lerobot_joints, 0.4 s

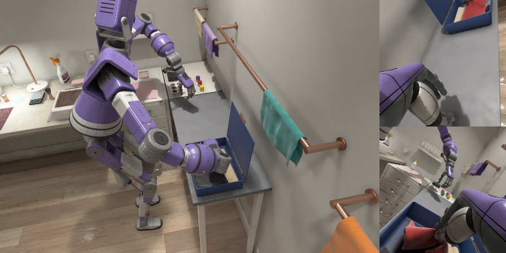R joints 65 61 -75 71 149 -70 -114, 395 -256 817, -5 46 -89, 2 89 46, 0, tips 15 38 125, 22 52 126, 3 52 126, -12 47 122. L joints 107 72 -123 123 54 -32 20, 364 219 838, -9 10 -99, -67 73 13, 36, tips 15 -21 125, 21 -72 125, 4 -72 125, -12 -73 122. Torso joints 460. Base. Camera 232 -1134 1757, 8 75 -65, 99 -16 -6
{"right_j1.pos": 64.8, "right_j2.pos": 61.2, "right_j3.pos": -74.8, "right_j4.pos": 70.7, "right_j5.pos": 149.1, "right_j6.pos": -70.0, "right_j7.pos": -114.5, "right_grip.pos": 0, "right_thumb_x.pos": 15.4, "right_thumb_y.pos": 37.7, "right_thumb_z.pos": 125.3, "right_index_x.pos": 22.1, "right_index_y.pos": 51.5, "right_index_z.pos": 126.1, "right_middle_x.pos": 3.4, "right_middle_y.pos": 52.4, "right_middle_z.pos": 125.9, "right_ring_x.pos": -12.4, "right_ring_y.pos": 46.8, "right_ring_z.pos": 121.8, "left_j1.pos": 107.0, "left_j2.pos": 71.8, "left_j3.pos": -122.9, "left_j4.pos": 123.4, "left_j5.pos": 54.2, "left_j6.pos": -31.7, "left_j7.pos": 19.7, "left_grip.pos": 38, "left_thumb_x.pos": 15.3, "left_thumb_y.pos": -21.1, "left_thumb_z.pos": 124.6, "left_index_x.pos": 21.1, "left_index_y.pos": -72.3, "left_index_z.pos": 125.5, "left_middle_x.pos": 3.9, "left_middle_y.pos": -72.4, "left_middle_z.pos": 125.4, "left_ring_x.pos": -12.4, "left_ring_y.pos": -72.7, "left_ring_z.pos": 121.5, "t1.pos": 460.2, "forward.pos": 0.0, "left.pos": 0.0, "turn_left.pos": 0.0}

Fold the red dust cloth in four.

{"right_j1.pos": 64.0, "right_j2.pos": 59.0, "right_j3.pos": -70.9, "right_j4.pos": 64.9, "right_j5.pos": 147.2, "right_j6.pos": -74.8, "right_j7.pos": -114.4, "right_grip.pos": 0, "right_thumb_x.pos": 15.7, "right_thumb_y.pos": 51.4, "right_thumb_z.pos": 120.8, "right_index_x.pos": 20.5, "right_index_y.pos": 44.5, "right_index_z.pos": 123.9, "right_middle_x.pos": 3.8, "right_middle_y.pos": 48.7, "right_middle_z.pos": 124.1, "right_ring_x.pos": -12.3, "right_ring_y.pos": 47.6, "right_ring_z.pos": 121.7, "left_j1.pos": 107.2, "left_j2.pos": 72.0, "left_j3.pos": -122.9, "left_j4.pos": 123.6, "left_j5.pos": 54.4, "left_j6.pos": -31.8, "left_j7.pos": 19.5, "left_grip.pos": 38, "left_thumb_x.pos": 15.3, "left_thumb_y.pos": -20.9, "left_thumb_z.pos": 124.6, "left_index_x.pos": 21.0, "left_index_y.pos": -72.7, "left_index_z.pos": 125.7, "left_middle_x.pos": 3.9, "left_middle_y.pos": -72.4, "left_middle_z.pos": 125.3, "left_ring_x.pos": -12.4, "left_ring_y.pos": -72.8, "left_ring_z.pos": 121.5, "t1.pos": 459.2, "forward.pos": 0.0, "left.pos": -0.2, "turn_left.pos": 0.0}
